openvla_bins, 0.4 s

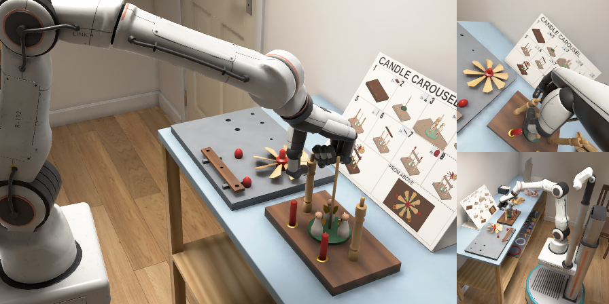R 180 42 1184, 1 85 53, 82 -31 48, 15, tips 24 41 155, 24 93 157, 9 62 105, -14 57 92, -30 55 83. Base. Camera 1609, 0 -85 -53

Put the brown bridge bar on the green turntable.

118 104 122 128 129 129 40 128 126 128 128 130 128 128 128 128 128 128 128 128 128 129 128 128 128
